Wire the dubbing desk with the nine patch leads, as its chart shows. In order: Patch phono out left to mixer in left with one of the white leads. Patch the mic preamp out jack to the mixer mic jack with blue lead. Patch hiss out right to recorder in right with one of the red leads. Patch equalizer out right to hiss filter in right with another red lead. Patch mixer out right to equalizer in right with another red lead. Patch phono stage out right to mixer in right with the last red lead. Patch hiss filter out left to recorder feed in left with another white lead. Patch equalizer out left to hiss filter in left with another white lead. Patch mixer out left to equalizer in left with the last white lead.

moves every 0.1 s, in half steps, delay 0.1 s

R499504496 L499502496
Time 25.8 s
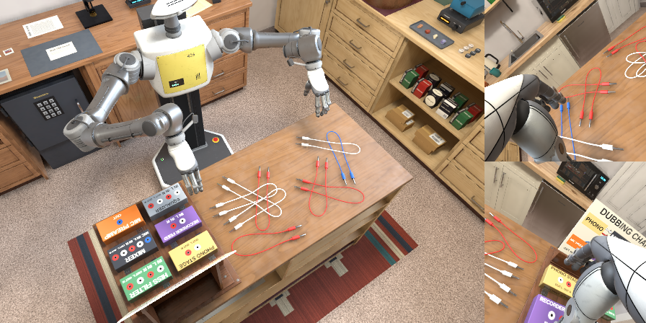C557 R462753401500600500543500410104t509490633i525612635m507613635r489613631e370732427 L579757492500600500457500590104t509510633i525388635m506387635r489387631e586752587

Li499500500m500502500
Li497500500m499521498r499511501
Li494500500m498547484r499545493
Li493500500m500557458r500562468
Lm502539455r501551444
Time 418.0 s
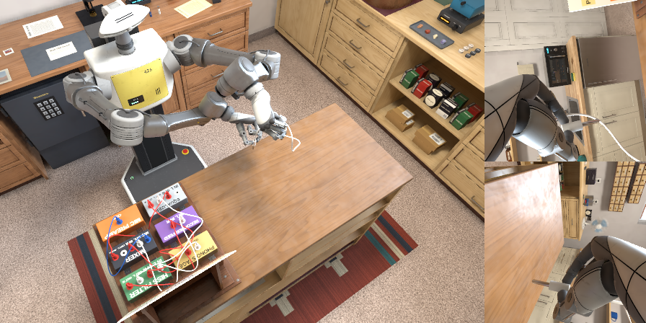C557 R517771449538559428588500547000t518540622i519564623m507548568r489546560e409715419 L538710416580559492510501600002t517463623i519438624m507452570r489454561e529726509

Rt500510496 B487464452
Rt500509497 Lt502494498 B483455439
Rt500509497 Li501505498 B480449432
Rt500509497 B480448430
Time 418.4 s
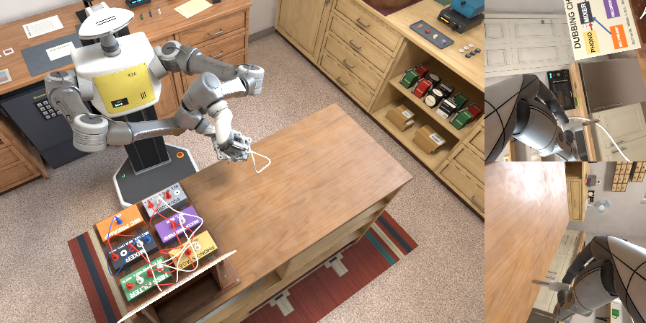C557 R481771424526559423595500532000t518540622i519564623m507548568r489546560e371715413 L496710388578558479526500597002t517463622i519438624m507452570r489454561e504726481

Rt500510496 L507502502500500500500t502495498i500505498 B481451433
Rt500510496 B483457440
Rt500510496 B487466453
Rt500509497 B492478469
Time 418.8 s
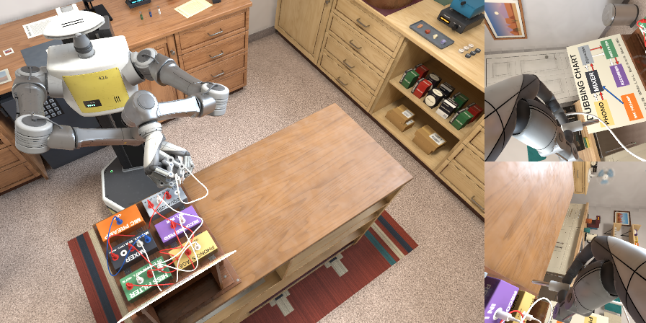C557 R442770407513559420599499515000t518540622i519564623m507548568r489546560e332715413 L450709368574558466541500591002t518463622i519438624m507452570r489454561e475726459

Rt500509497
Rt500509497 L514508496
Rt500510496 Lt502494498
Rt500510496 Lt502495498
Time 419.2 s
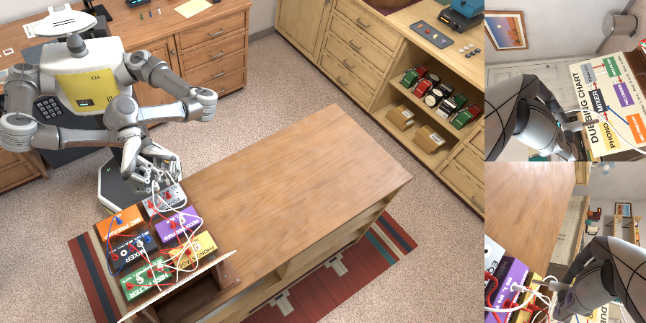C557 R438771405511559420599500513000t518540622i519564623m507548568r489546560e327715414 L446710366573559465543500590002t518463622i519437624m507452570r489454561e471726456

Rt500510496
Rt500509497 Lt502495499
Rt500509497
Rt500509497
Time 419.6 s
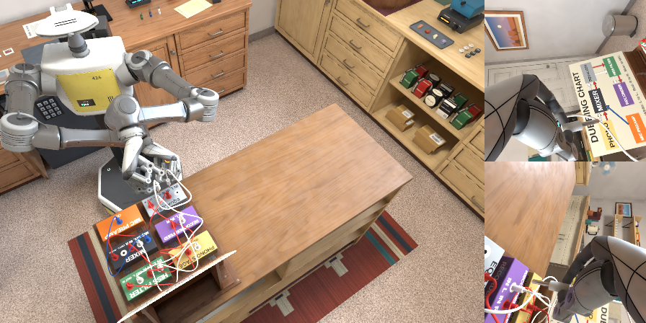C557 R437770404511559420599500513000t518540622i519564623m507548568r489546560e327715414 L444710366573558464544500590002t517463622i519437624m507452570r489454561e471726456

Rt500510496
Rt500510496
Rt500510496
Rt500509497
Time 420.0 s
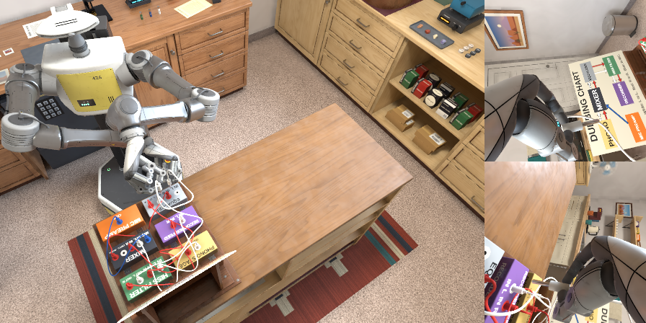C557 R438771405511559420599500513000t518540622i519564623m507548568r489546560e327715414 L445710366573558465544500590002t517463622i519437624m507452570r489454561e471726456

R502516506t500509497 L508512498500502500500
R509550527t500509497 L535536501500506500500
R513582542t500510496 L561558505500512500500
R513602536t500510496e539562506 L572566506500514500500
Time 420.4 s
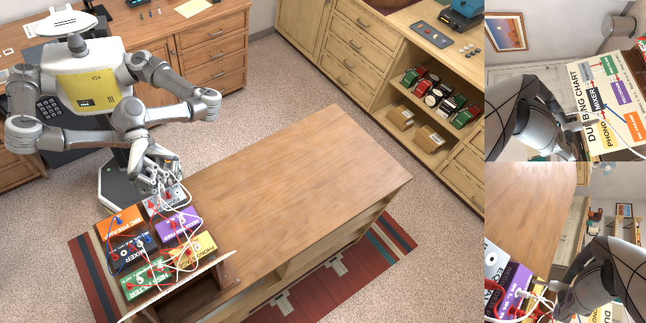C557 R439779410511559420599500513000t518540622i519564623m507548568r489546560e331722414 L451716367572558461547500588002t517463622i519437624m507452570r489454561e476731461

R507590521t500510496e531548508 L559556505502512499500
R500552506t500509497e518528506 L527532501
Rt500509497
R495500497t500509497 L493498496500500500500
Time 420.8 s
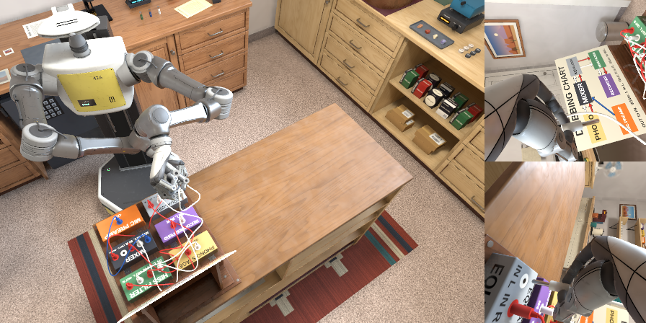C557 R440791412510559420599500513000t518540622i519564623m507548568r489546560e334730414 L459723368569558458552500585002t517463622i519437624m507452570r489454561e482735468

Rt500510496
Rt500510496
Rt500510496
Rt500509497
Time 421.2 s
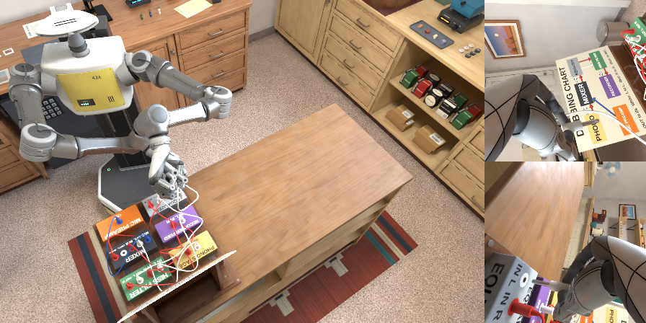C557 R440791413511559420599500513000t518540622i519564623m507548568r489546560e334730415 L459723368569559458552500585002t517463622i519437624m507452570r489454561e482735468

Rt500509497 L497502495
R497510497497500495500t500510497
R498518499491500490500t500510496
R498522499493500489500t500510496
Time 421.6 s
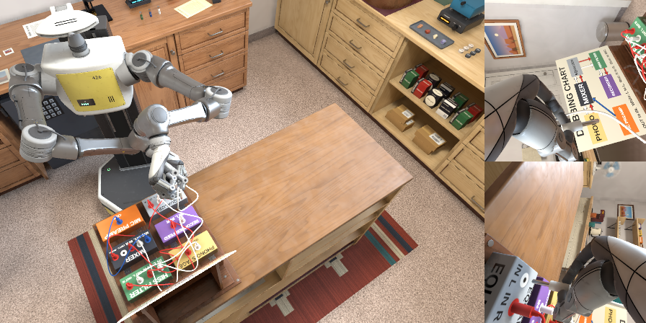C557 R440792413512556418599497513000t518540622i519564623m507548568r489546560e334733414 L459723368569559458552500585002t517463622i519437624m507452570r489454561e482735468

R499518496497500495500t500510496
R499516496t500510496
R498516499t500509496
R498518499t500509497
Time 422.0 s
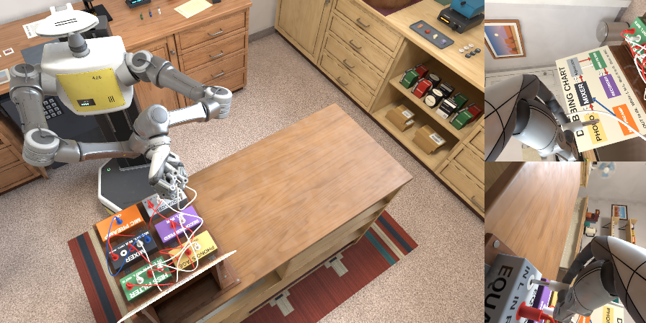C557 R440795413514554417599495513000t518540622i519564623m507548568r489546560e334736414 L459723368569559458552500585002t517463622i519437624m507452570r489454561e482735468

R499518496t500509497
R499514496t500510497
Rt500510496
R499504498t500510496
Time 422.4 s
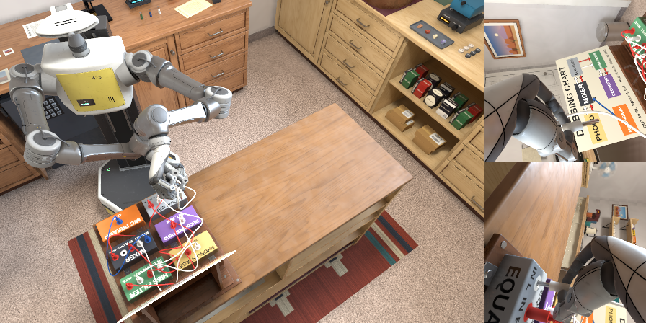C557 R440797413514554417599495513000t518540622i519564623m507548568r489546560e334738414 L459723368569559458552500585002t517463622i519437624m507452570r489454561e482735468

Rt500510497
Rt500511496i502489495
R499506498t502522490i504479488m500500502r500500501
R499508498t503533482i506469479
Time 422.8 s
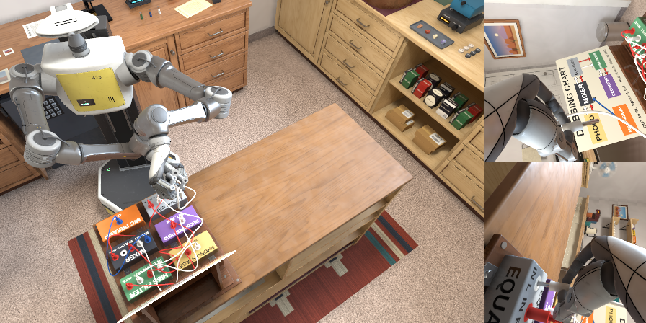C557 R440797413514554417599495513000t518540621i519564623m507548568r489546561e334738414 L459723368569559458552500585002t517463622i519437624m507452570r489454561e482735468

R499514498t504534481i507469477m501500500
R499520498t504534481m500500499r500500499e509498504
R499526498t504534481
R501528498t503533481
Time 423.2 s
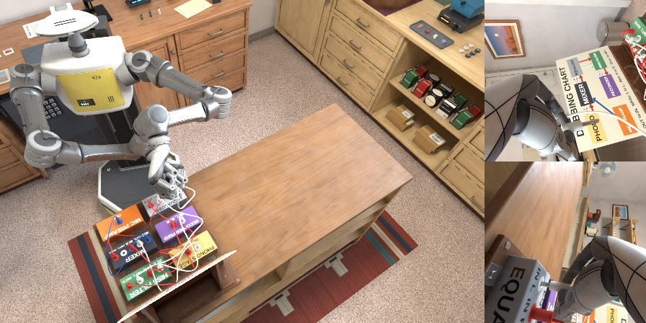C557 R440799412514554417599495513000t518541621i519563622m507548568r489546560e335739414 L459723368569559458552500585002t517463622i519437624m507452570r489454561e482735468

R499530498t503533481i507469478
R499536498t503534481
R501540498t504534482m500501499r500501500
R501534498t504533482
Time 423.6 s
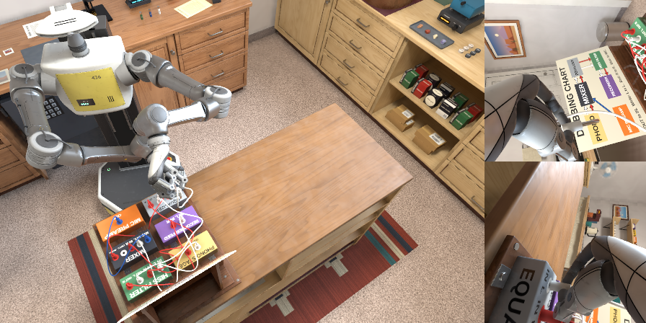C557 R440802412514554417599495513000t518540621i519563622m507548568r489546560e335742414 L459723368569558458552500585002t517463622i519437624m507452570r489454561e482735468

R500530500t504534481
Rt504534481
R501526498t504534481
Rt504534481
Rt504534481
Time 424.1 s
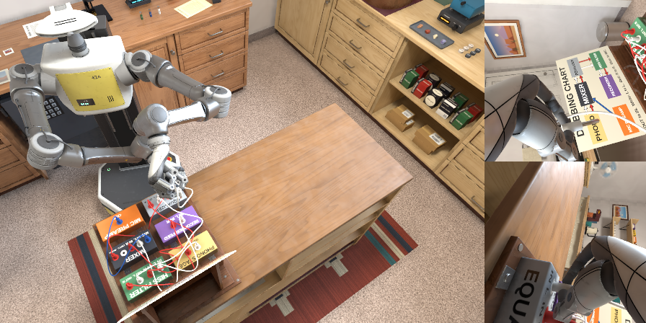C557 R440803413514554417599494513000t518540621i519563622m507549567r489547560e335743414 L459723368569558458552500585002t517463622i519437624m507452570r489454561e482735468

Rt504534481
R501524498t502523490i504478488
R499518498t500506498i501494498
R499514498t500499500i499500500 Le511482518
Ri499501500 Le516454531
Ri500502500 Le520426544
Rt500501500i500502500 Lt502494498e520416553
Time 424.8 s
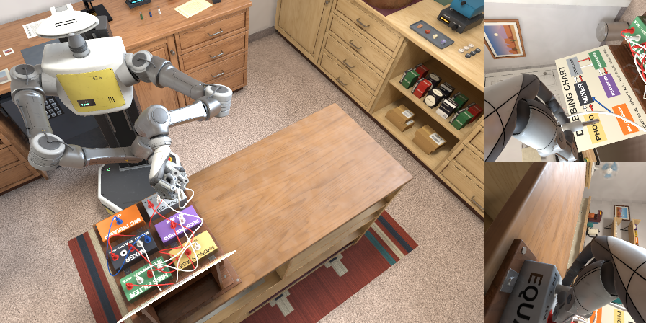C557 R440805413514555417599495513003t518537621i519563622m507549567r489547560e335743414 L460723368570558458552499586002t517463622i519437624m507452570r489454561e484728471

Rt500498500i500504500 Lt502493498i501506498m500500499e513418548
Rt499494500i499506500m500499505r500498504 Lt502492497i501507497r500500499e508422547
Rt499493500i499505501m500498508r500497507 Lt502491497i501509496e503424545
Rt499496501m500498508r500497507 Lt502491497i502510496m500499499r500499499e499426544
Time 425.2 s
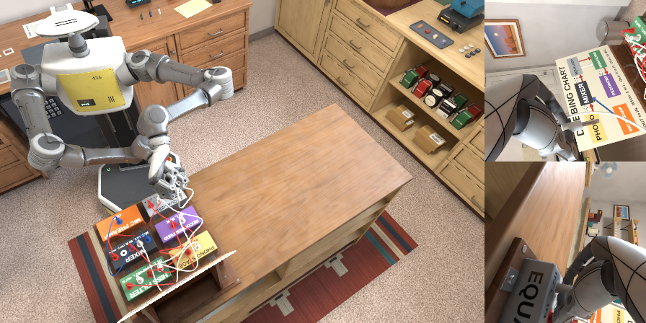C557 R440805413514554417599495513009t517534621i518569622m507548571r489545563e335743414 L459723368570558458552499586002t518462622i519437624m507452569r489454561e484713478

Rm500500506r500499506 Lt502490496i502511495e496428542
Ri500500501m500500504 Lt502489496e492432539
Rr500500503 Le489432538
Rm500500502 Lt502490497e487436536
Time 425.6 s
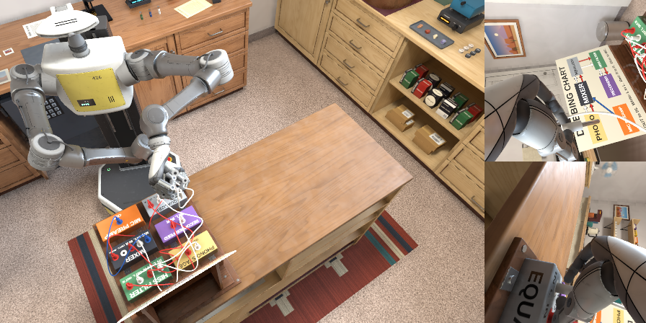C557 R440805413514554417599495513012t516531622i518571624m507547578r489544570e335743414 L459723368570558458552499586002t518462622i519438624m507451568r489453560e481700482

Li502510496e482436536
Li502510495e480438534
Le476438533
Le473438532
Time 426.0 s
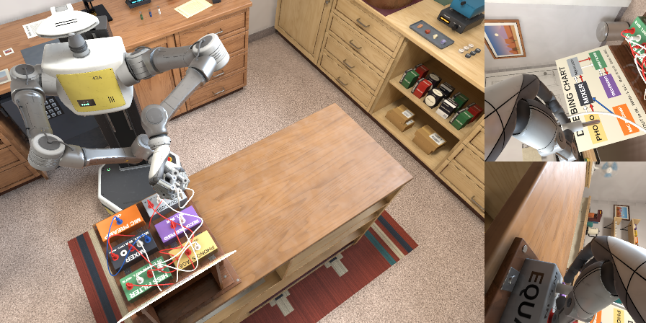C557 R440805413514554417599495513012t516531622i518571624m507547580r489543571e335743414 L459723368569558458552500585002t518462622i519438624m507451568r489453560e476687486

Lt502492497i501507496e468438529
R499502498 Lt502493498i501507497e466438527
R499498498 Lt502494498i501506497
R498494499 Lt502495499i501505498
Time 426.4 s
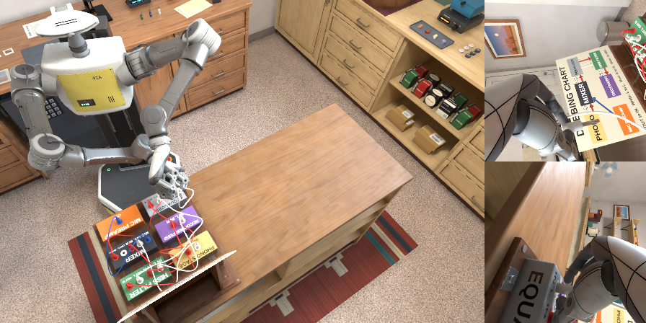C557 R440804413514554417599495513012t516531622i518571624m507547580r489543571e335743414 L459723368569558458552500585002t518462622i519438624m507451568r489453560e468677487

R499494498 L495504495501498502500t502495499m500501501r500501501
R499494498 L490506492500496500500t502495499
R495478505e504472501 L472510487500490500500t502495498
R487454514e500450500 L452518481500486500500
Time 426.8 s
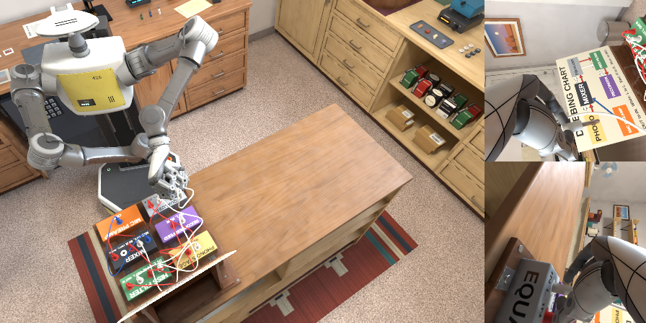C557 R440802413514554417599495513012t516531622i518571624m507547580r489543571e335741414 L458723367570559459550500586002t518462622i519437624m507452569r489454561e467677485

R471432522e494434500 L436526475500482500500
R455422524499500502500 L427538473500480500500
R441418519499502502500 L422544471500478500500
R434422515501506502500 L418552470502478499500e430492437
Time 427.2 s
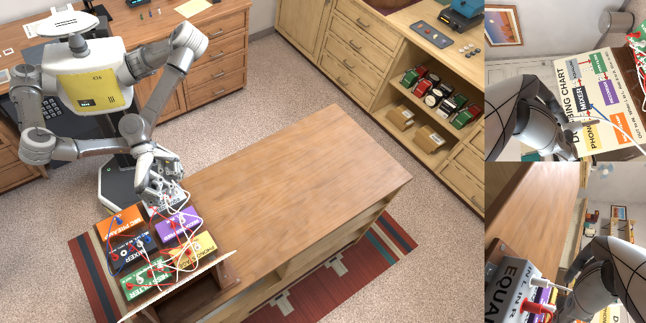C557 R433788418514554417599496513012t516531622i518571624m507547580r489543571e329728412 L445729364574559469538500592002t518462622i519437624m507452569r489454561e456676472

R428422510502512501500 L415558468502476499500t502495499e419496434
R425426507502520501500 L413562469499476498500t502495498e415504433
R422428504501524504500 L415568468500476500500t502495499e413514434
R424428501501526504500 L418570470500476500500t502495499
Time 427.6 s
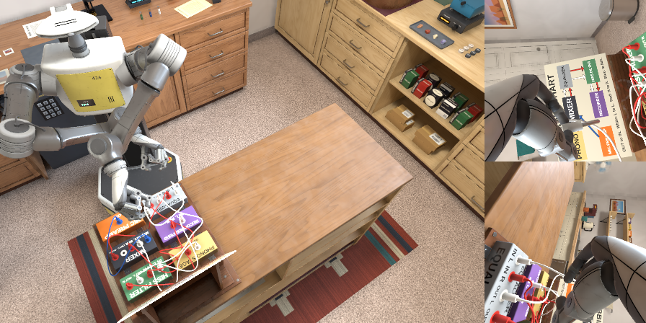C557 R418772421506555417600496504012t516531622i518571624m507547580r489543571e321715411 L428740358579559482522500598002t518462622i519437624m507452569r489454561e437679456

R423428497502526501500e469424514 L420574471500474500500t502495499
R420428496502526501500 L422578471500474500500t502495498
R420428494502526501500 L427582471500474500500t502495498
R424430493502526501500 L431584474500474500500t502495498m500500501e409556451
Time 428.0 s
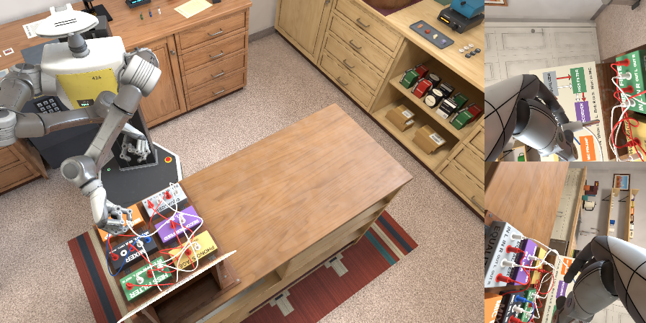C557 R401756421491556418599497487012t516531622i518571624m507547580r489543571e311702413 L412755354580560497503500600002t518462622i519437624m507452569r489454561e418690442

R426430492502526501500 L440590476499472498500t502495498e412566457
R501502498500500500500 L501504498500500500500t502493498i501507497m500499500e504484509
L524468506m500500499
Lt502494498r500499499
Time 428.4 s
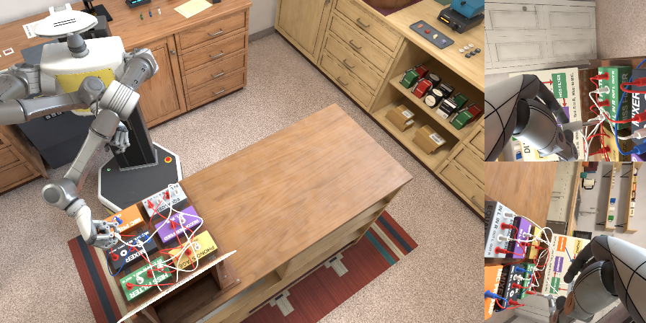C557 R393750420486557419598497481012t516531622i518571624m507547580r489543571e309700413 L406762352581559505494500600002t518462622i519437624m507451569r489454561e413694439

R508504500 Lt502494498m500500499
hold
Lt502494498i501506497
Lt502495499i501505498
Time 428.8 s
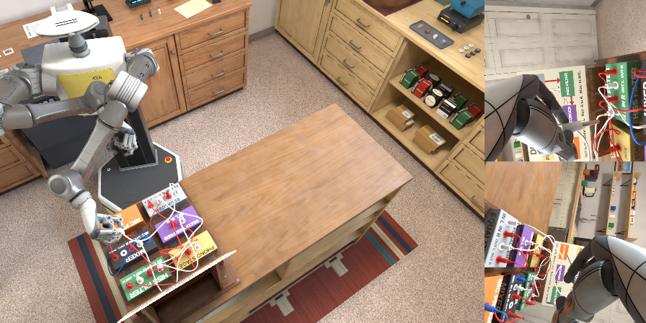C557 R395751421486557419598497481012t516531622i518571624m507547580r489543571e309700414 L407762353580560503496500600002t518462622i519437624m507452568r489453560e413694439

Lt502495499m500500501r500501501
Lt502495499
Lt502495498
hold
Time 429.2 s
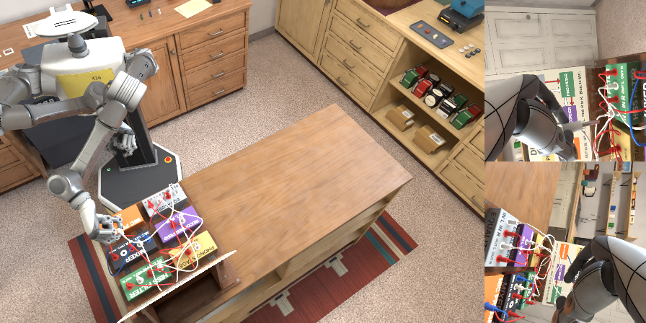C557 R395751421486557419598497481012t516531622i518571624m507547580r489543571e309700414 L407761353580560503496500600002t518462622i519437624m507452569r489454561e413694439

hold
hold
L501504496
R499504498
R493518498504494501500
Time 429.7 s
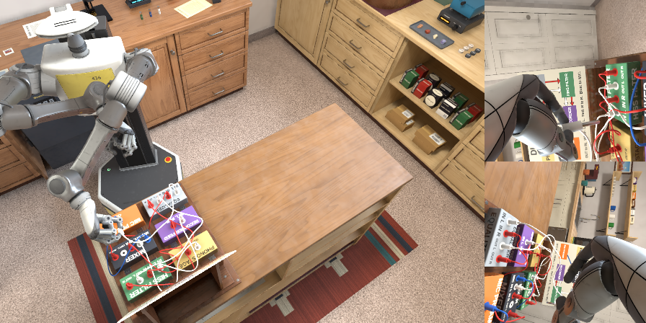C557 R395751421486557419598497481012t516531622i518571624m507547580r489543571e309700414 L407762352580560503496500600002t518462622i519437624m507452569r489454561e413694439

R484534496510486499500
R471558493516478498500 L497510495500498500500
R463576491518474499500 L492518494
R458588490521474501500e419564473 L483532490500494500500
